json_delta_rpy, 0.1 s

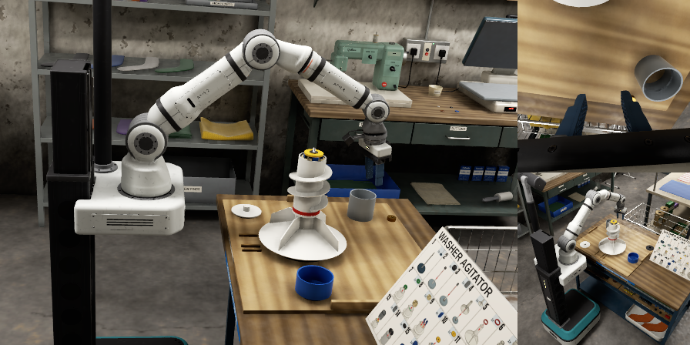R 735 -24 206, 16 5 -99, -27 96 1, 42. Base. Camera 88 -1752 917, 16 91 -37, 99 -13 9

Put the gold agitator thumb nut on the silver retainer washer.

{"arm": {"position": {"x": 18.1, "y": 13.8, "z": -17.4}, "rotation": {"roll": 0.2, "pitch": -0.5, "yaw": -1.5}}}
